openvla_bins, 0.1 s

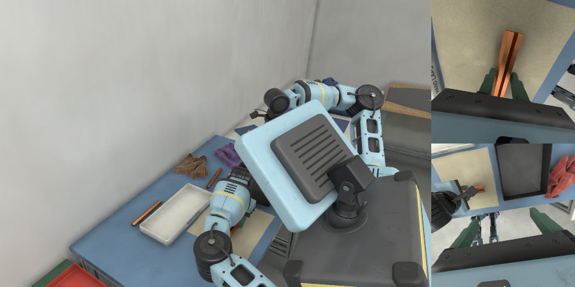R 203 38 1056, 1 86 50, 48 -44 76, 110. L 78 293 1071, -4 85 53, 84 32 -45, 33. Base. Camera 821, -1 -86 -50

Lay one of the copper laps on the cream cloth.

128 128 128 128 128 128 255 129 129 130 128 128 128 63 128 128 128
